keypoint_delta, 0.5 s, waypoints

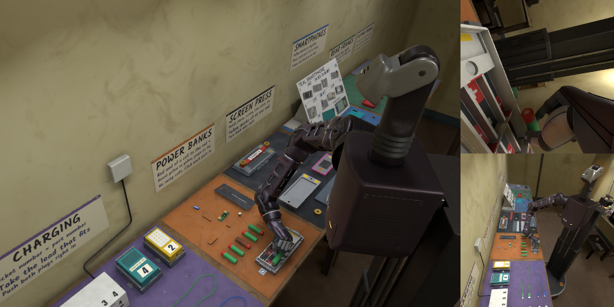R 183 1012 730, -21 77 -61, 74 -28 -61, 6, tips 12 26 105, 13 51 105, 5 38 53, -8 35 47, -18 35 43. Base. Camera 1885, 1 62 79, 100 -2 0

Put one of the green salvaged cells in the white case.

R500511501501496496492499503t501514496i502486495m500500500r500499501l500500500 B500500500
